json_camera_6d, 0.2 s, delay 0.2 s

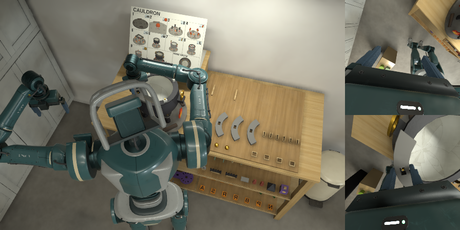R -174 -116 1521, 4 56 83, 88 -41 24, 36. L -514 -14 1307, 4 55 84, 99 -11 3, 110. Base. Camera 1469, -4 -55 -84
{"right": {"position": [-0.174, -0.116, 1.521], "rotation": [-0.475, -0.721, 0.504, 0.879, -0.413, 0.238], "gripper": 0.036}, "left": {"position": [-0.514, -0.014, 1.307], "rotation": [-0.104, -0.830, 0.549, 0.994, -0.107, 0.027], "gripper": 0.110}, "base": [0.000, 0.000, 0.000]}

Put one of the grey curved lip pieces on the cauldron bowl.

{"right": {"position": [-0.174, -0.111, 1.530], "rotation": [-0.475, -0.721, 0.504, 0.879, -0.413, 0.238], "gripper": 0.000}, "left": {"position": [-0.514, -0.014, 1.307], "rotation": [-0.104, -0.830, 0.549, 0.994, -0.107, 0.027], "gripper": 0.110}, "base": [0.000, 0.000, 0.000]}
